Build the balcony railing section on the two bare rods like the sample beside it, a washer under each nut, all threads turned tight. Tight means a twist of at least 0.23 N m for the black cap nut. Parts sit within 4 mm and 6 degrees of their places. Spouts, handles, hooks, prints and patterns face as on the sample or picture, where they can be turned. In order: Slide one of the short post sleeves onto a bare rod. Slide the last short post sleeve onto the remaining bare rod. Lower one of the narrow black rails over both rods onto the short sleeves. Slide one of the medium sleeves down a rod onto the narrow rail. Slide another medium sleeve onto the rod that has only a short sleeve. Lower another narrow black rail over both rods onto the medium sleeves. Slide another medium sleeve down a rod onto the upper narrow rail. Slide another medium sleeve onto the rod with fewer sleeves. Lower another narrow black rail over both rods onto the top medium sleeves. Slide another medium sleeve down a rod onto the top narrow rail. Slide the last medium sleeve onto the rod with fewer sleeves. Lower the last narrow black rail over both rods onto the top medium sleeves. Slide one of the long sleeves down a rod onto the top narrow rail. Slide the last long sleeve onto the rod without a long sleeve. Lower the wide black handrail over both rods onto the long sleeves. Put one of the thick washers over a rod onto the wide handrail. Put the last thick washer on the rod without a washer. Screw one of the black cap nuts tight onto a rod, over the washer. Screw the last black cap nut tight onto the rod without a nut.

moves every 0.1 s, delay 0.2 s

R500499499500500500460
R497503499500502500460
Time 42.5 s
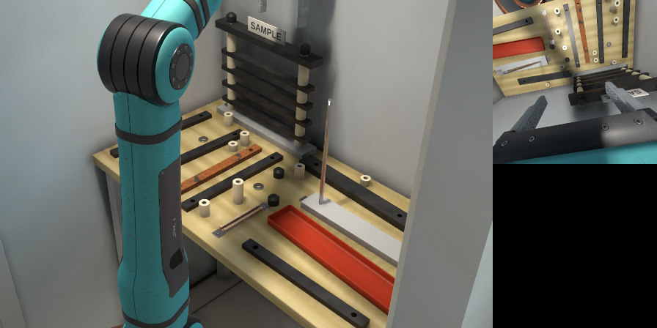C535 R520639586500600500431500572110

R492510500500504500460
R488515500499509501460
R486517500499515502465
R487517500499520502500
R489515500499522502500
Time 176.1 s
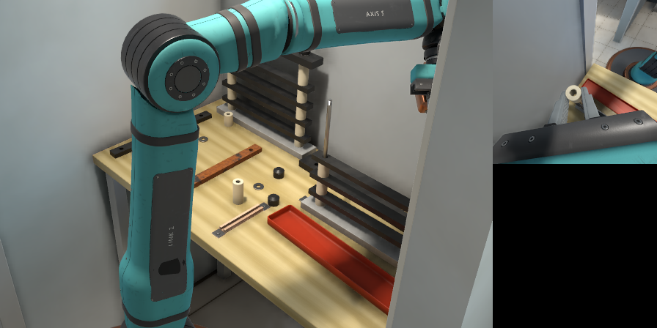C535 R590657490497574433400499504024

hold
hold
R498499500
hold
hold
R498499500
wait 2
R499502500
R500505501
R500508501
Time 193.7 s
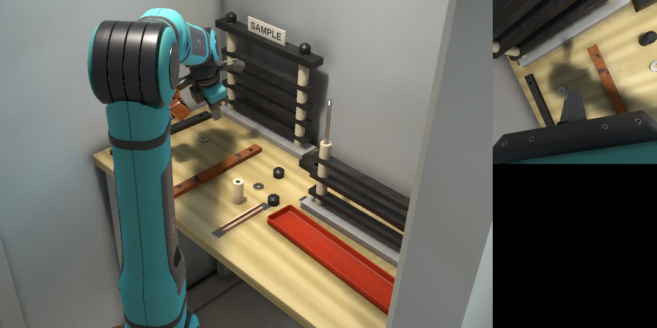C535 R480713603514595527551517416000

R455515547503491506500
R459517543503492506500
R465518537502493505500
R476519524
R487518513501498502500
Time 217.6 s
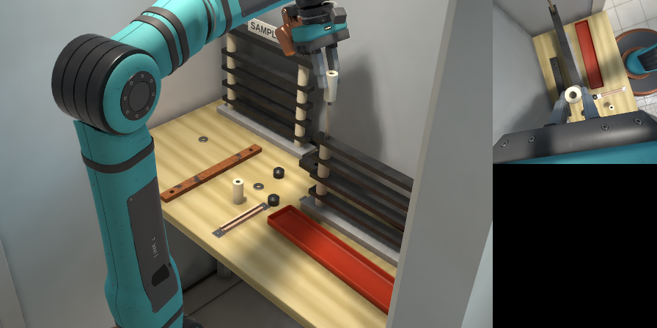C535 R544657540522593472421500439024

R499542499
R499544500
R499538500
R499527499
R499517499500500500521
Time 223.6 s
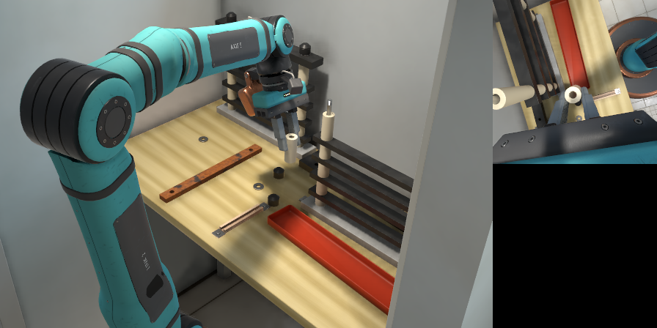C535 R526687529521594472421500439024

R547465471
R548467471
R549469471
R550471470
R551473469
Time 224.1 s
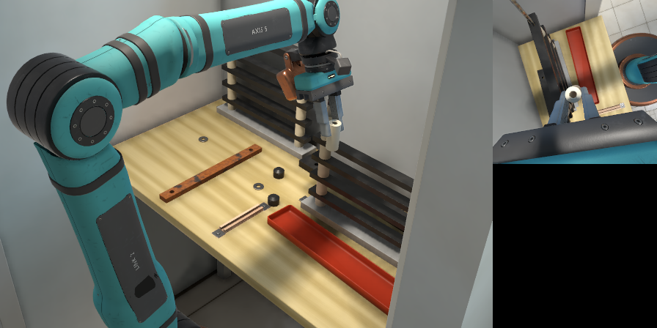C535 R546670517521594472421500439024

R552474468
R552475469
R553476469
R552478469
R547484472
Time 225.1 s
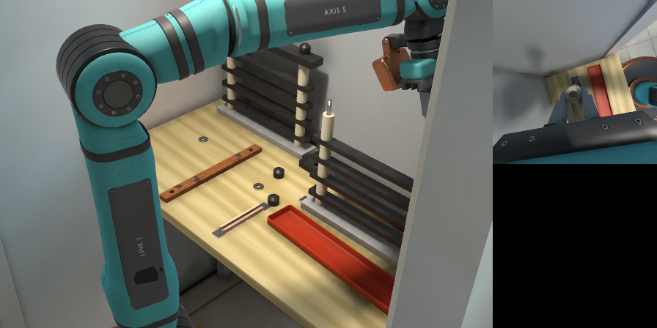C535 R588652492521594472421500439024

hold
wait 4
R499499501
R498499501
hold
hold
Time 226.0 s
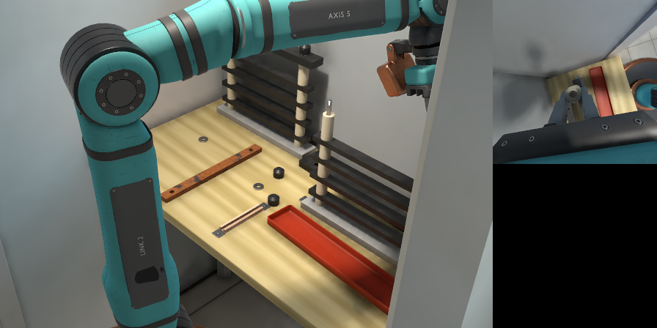C535 R589654491522593472421500439024

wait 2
R500502500
R500505500
R500508500
R499509500
R499515500
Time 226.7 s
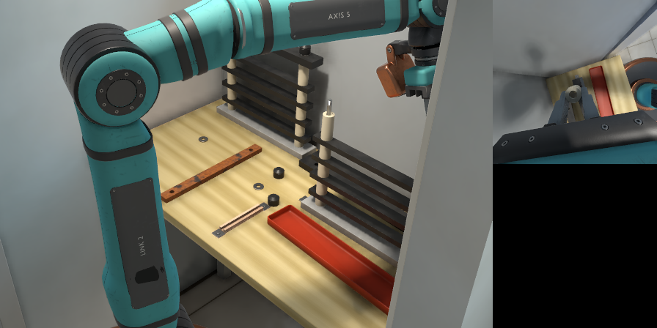C535 R589655492522593472421500439024

R499523500
R499534500
R499543500
R499543500
R500537500501499499500
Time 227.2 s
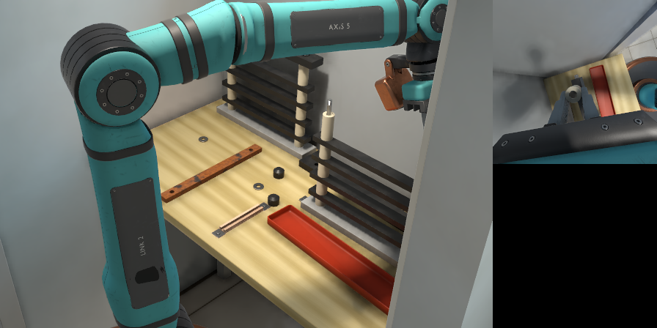C535 R589664491521593471421499439024

R500526500
R500516500500500500522
R499507500500500500500
hold
R498499500
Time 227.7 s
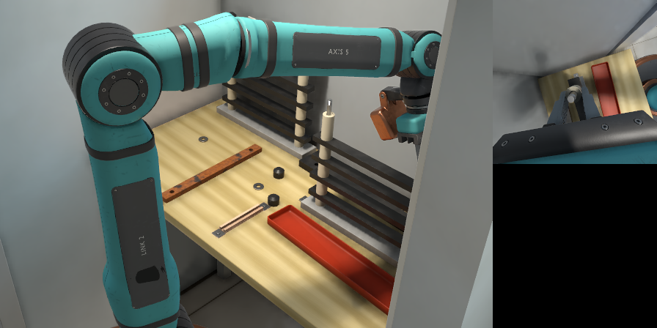C535 R589679491522593472421500439036

hold
hold
R496500507
R493500516501500501500
R494500528503501502500
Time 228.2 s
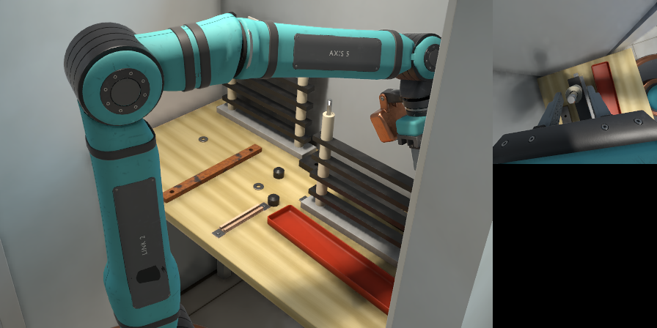C535 R589680492522593472421500439046

R499501537504501503500
R506509545506501504500
R509519551507500505500
R507532548507499505500
R502542542506498505460
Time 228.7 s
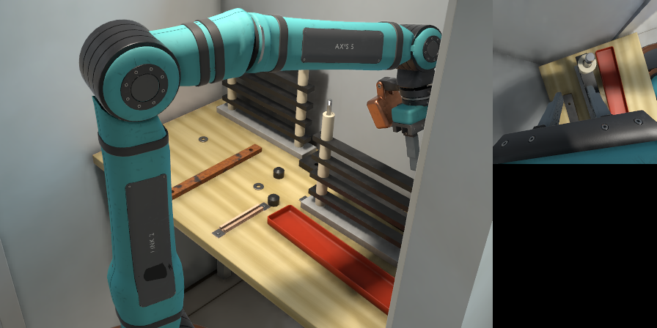C535 R589682506518596476420500439046

R495550534506498505460
R491554529506498504460
R490557525506498504475
R490556523506498504500
R491552520506498504500
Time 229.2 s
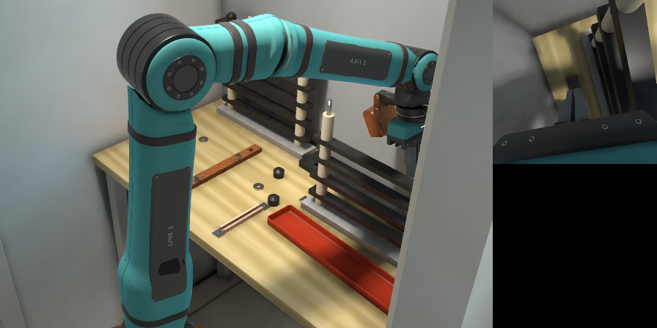C535 R589703524511598485422500438000

R493545516505498503500
R495534510503499502500
R498525505
R499517501
R499513499
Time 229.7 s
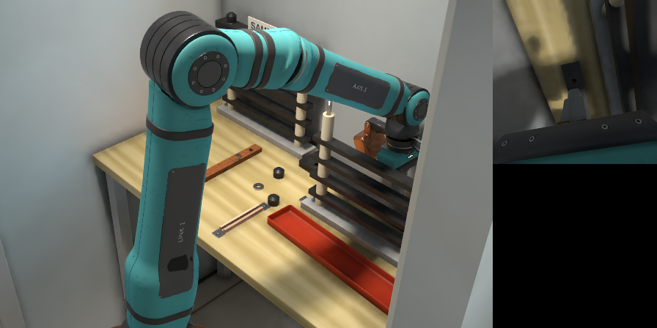C535 R586724531507599492423500436000

R499507499
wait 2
R499499500
hold
R499500500
R499506500
R498512500
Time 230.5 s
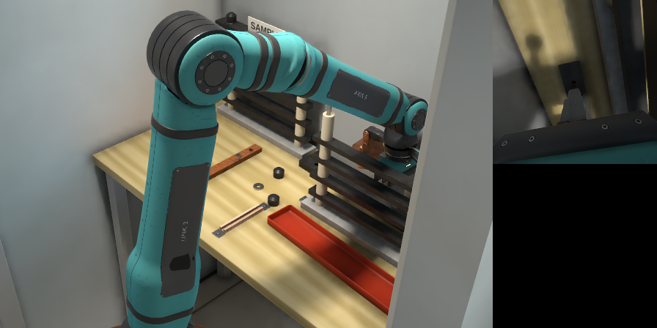C535 R586729531506599492423500436000

R499514499
R502511497
R506506492
R511502487
R514502483
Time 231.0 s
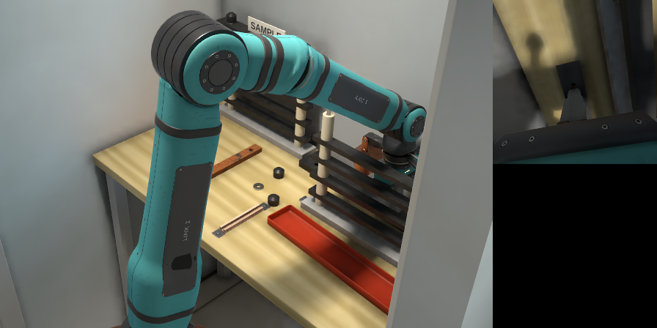C535 R586733531506599492423500436000

R515502482
R514502481
R514502482
R513502484
R511501486
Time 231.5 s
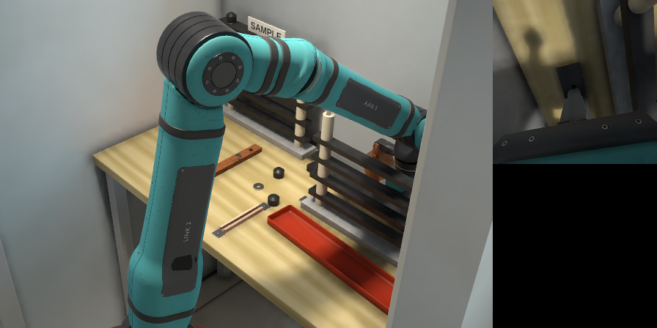C535 R592733525506600493423500436000

R505495492
R499489498499500499540
R489488510497500497540
R481491520496500496540
R477496526495500495525
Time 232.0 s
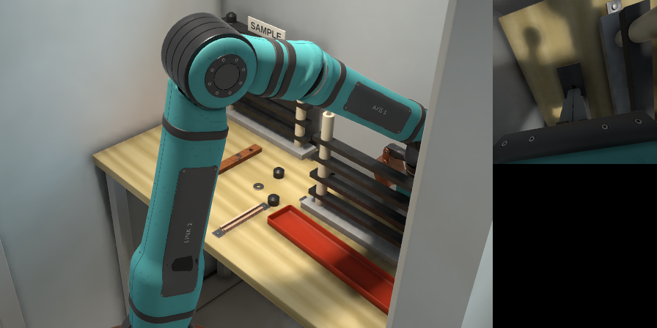C535 R596732520506600493423500436010

R478498526495500496500
R482498520496500497500
R487498513497499498500
R493498507
hold
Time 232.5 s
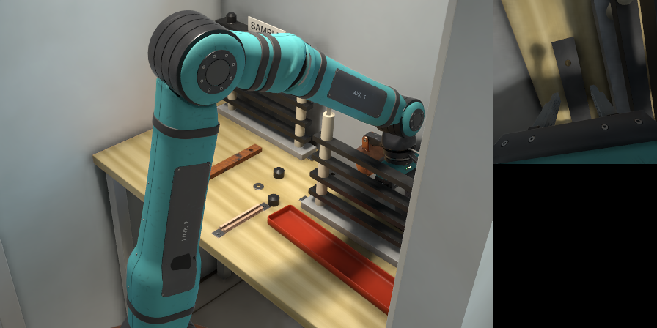C535 R587730530512598485423500436057

hold
hold
R499507500500501500500
R499515501
R499519502
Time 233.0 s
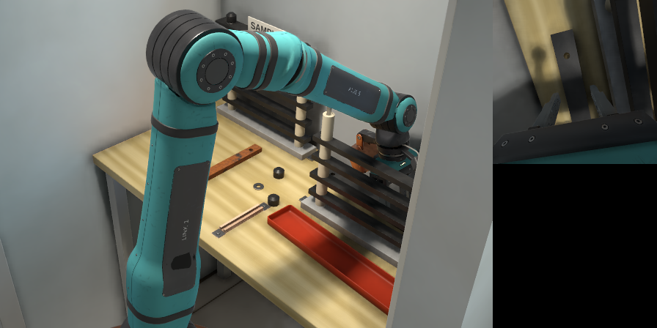C535 R586730532513598484424500435057

R499516501
R499509500
hold
R499500500
R499499500500500500460
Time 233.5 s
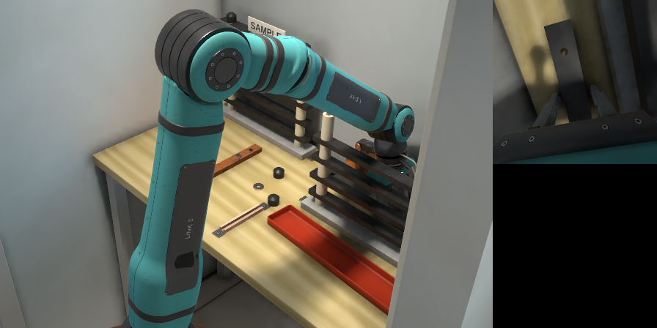C535 R586737532513598484423500436057

R499499500500500500460
R499499499500500500460
R499499499500500499490
R499499499500500500490
R499499500500500500490
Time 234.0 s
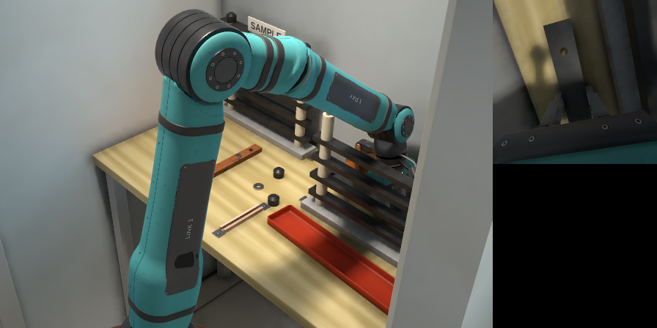C535 R586737532513598484423500436041

hold
R500499500
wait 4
R499489499
R499477499
R498460498
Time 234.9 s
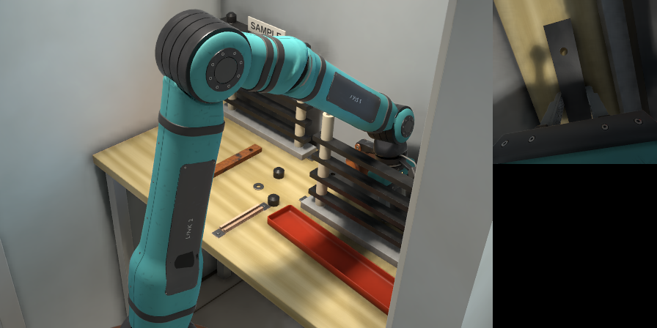C535 R586737532513598484423500436041

R498447497
R498439495
R498435494500499500500
R497434493
R497434492
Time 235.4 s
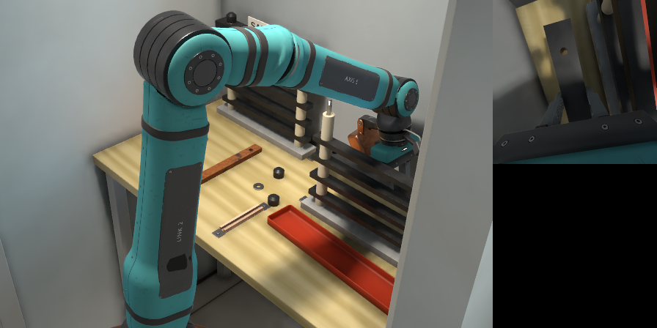C535 R585718531513598484423500436041

R496434490
R496435488500499500500
R495435486
R494436484500499500500
R493437480500499500500
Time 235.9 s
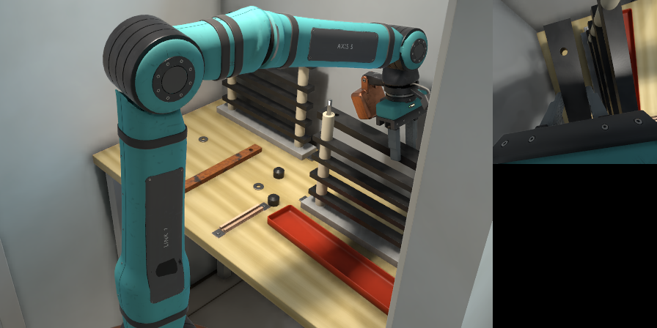C535 R584689527514598484425500434041

R491440475
R489448466500498500500
R487458459
R486474460500498500500
R488488466
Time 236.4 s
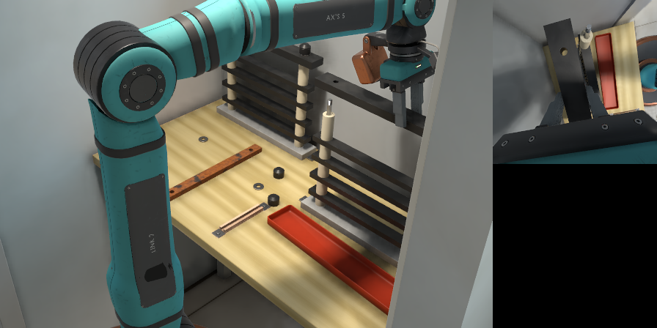C535 R580663516514598485426500433041

R492502478
R496509488
R498508496
R499504499
hold
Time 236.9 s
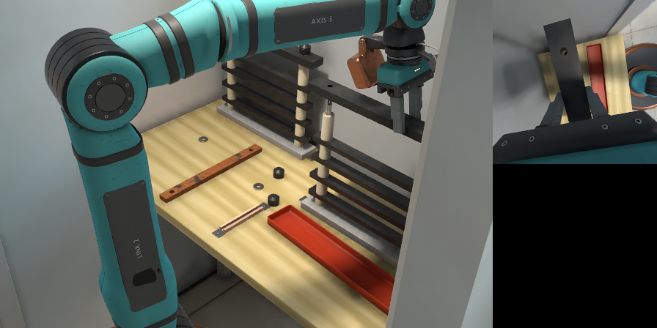C535 R577661504514598485427500432041

hold
R500500499502500499500
R500502499503500498500
R500504499
R499506500
R499508500501500499500
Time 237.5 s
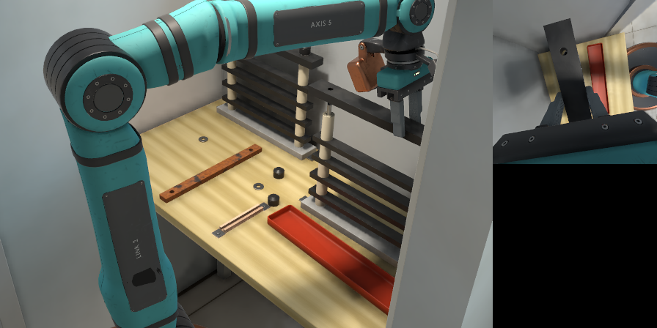C535 R577662504515598486427502432041

R499510500
R499513499500500501500
R499517500498500502500
R499516500
R499512500498500502500
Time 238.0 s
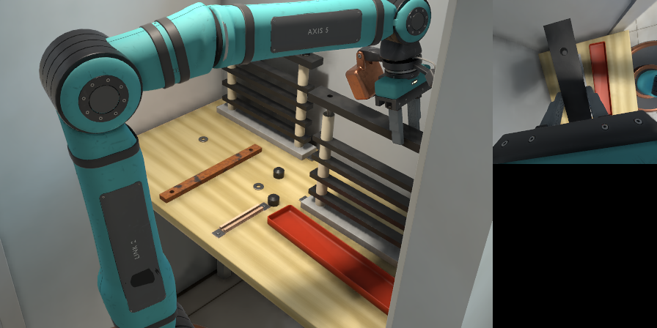C535 R577666504517598487427504432041

R499505499
hold
hold
hold
R499499500500500500521
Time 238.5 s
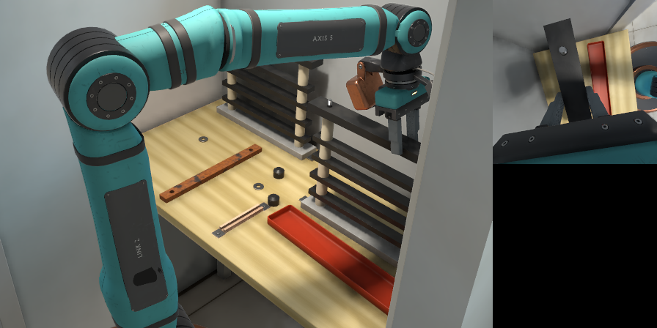C535 R577672504514598485427500432041

hold
hold
hold
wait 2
R493493505
R487487512
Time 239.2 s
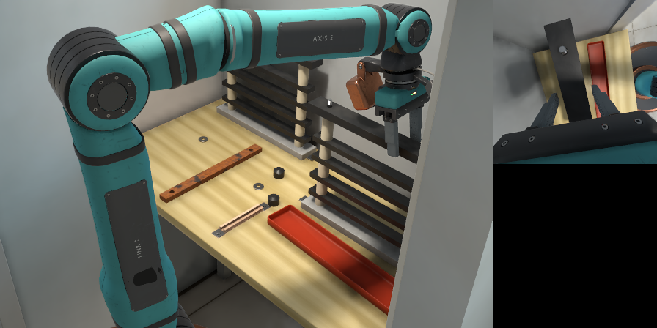C535 R577672504514598485427500432062

R479481520501500500500
R473480527501499500500
R466481535502499501500
R461484541502499502500
R457488545502499503500
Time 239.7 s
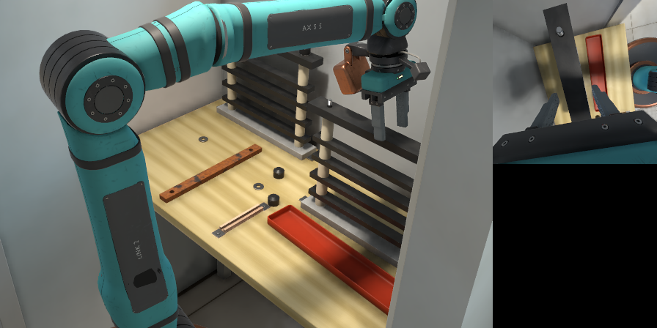C535 R570666512514598485427500432062

R455492547503498503500
R453496548
R453499547503498502500
R453502547502498502500
R454505547503498503500
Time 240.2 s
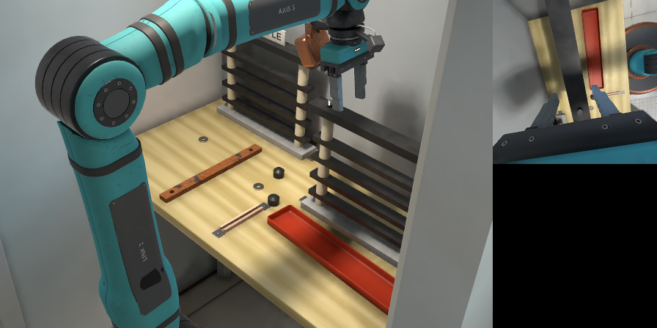C535 R551662532512599488429500430062

R454509547
R454513546502499502500
R455517545502499502500
R456521544502498502500
R458526542502499503500
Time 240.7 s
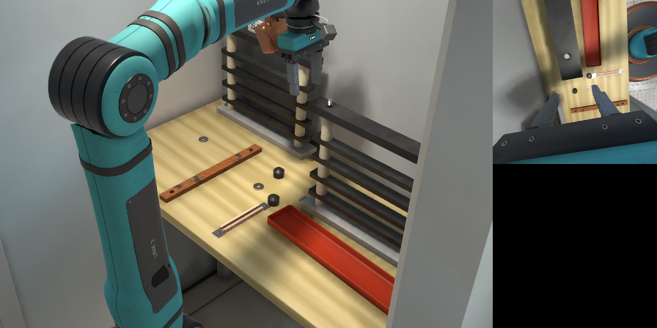C535 R531665553510599491430500428062

R459530541502499502480
R460534539502499502500
R461537539502499502500
R462539537502500502500
R464541537502500502500
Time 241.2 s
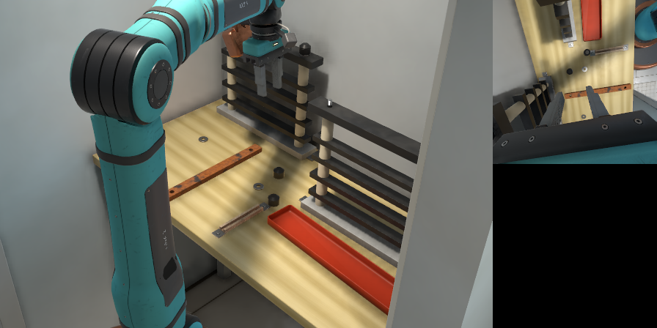C535 R512678572507599493432500427042

R465541536503500502500
R465542536
R465542535502499502500
R464542535502499503500
R464541536
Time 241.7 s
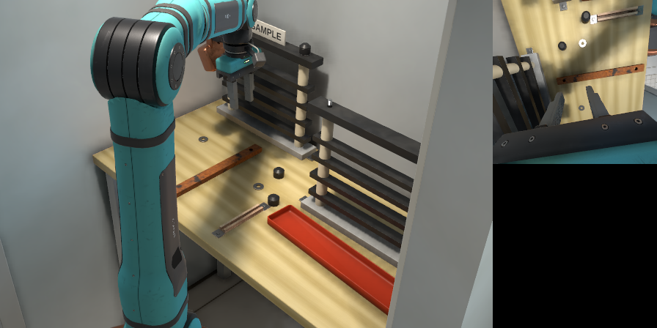C535 R497696589505600496432500427042

R464540536503500503500
R465540537
R466540535503500502500
R468538532502499502500
R473535527502499502500
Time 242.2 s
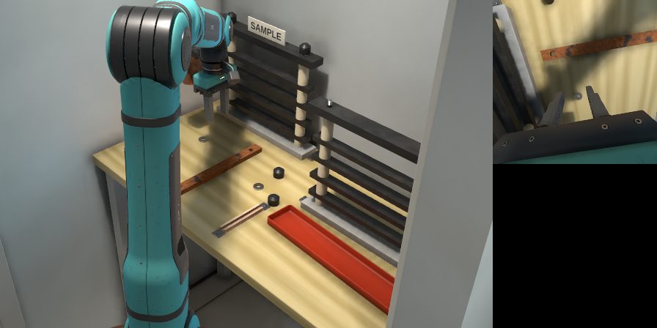C535 R481715605502600498432500426042

R482529518
R491524509
R497517502501500501500
R499514500
R500508499
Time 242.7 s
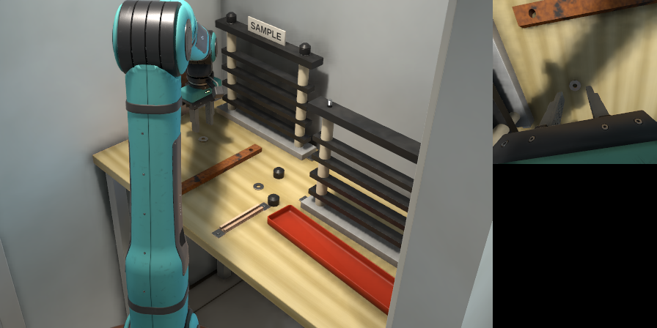C535 R472729615501600500433500426042

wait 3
R500498499
hold
R501498498
hold
hold
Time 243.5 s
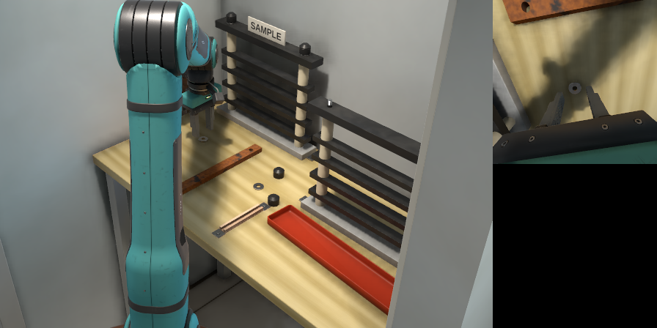C535 R472732615500600500433500426042

R500498499
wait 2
R499506500
R499513500
R499516500
R499514499
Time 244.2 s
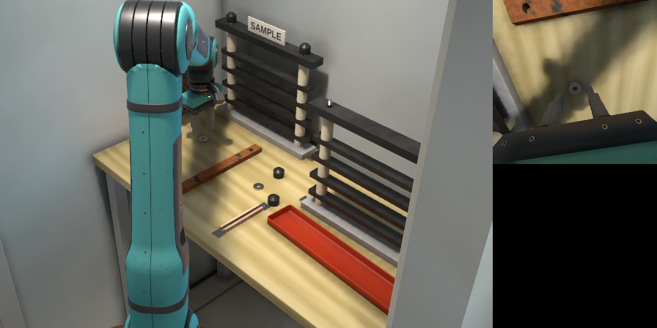C535 R472733615500600500433500426042

R500508499
R500503499
hold
R500499499500500500460
R500499499500500500460
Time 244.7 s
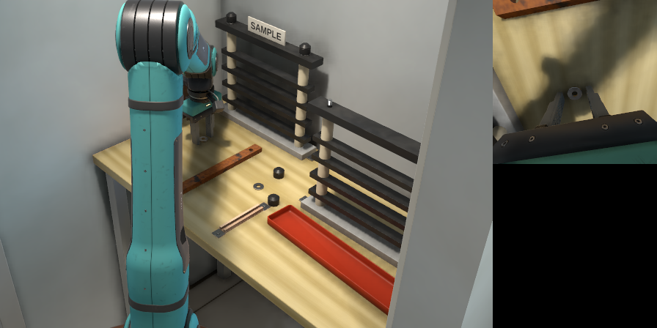C535 R471738615500600500433500426042

R500499499500500500466
hold
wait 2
R502489497
R505478494
R512463486
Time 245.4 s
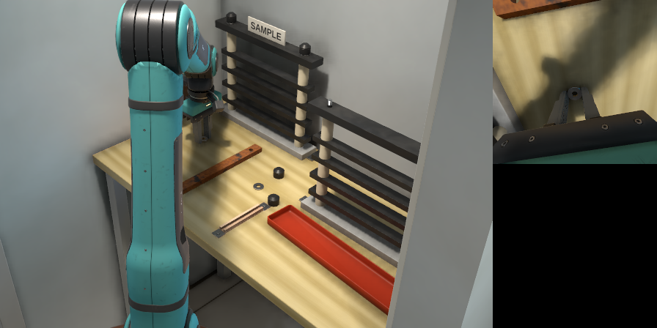C535 R471738615500600500433500426025

R520455478
R527451471
R531451467
R533452465
R534452463
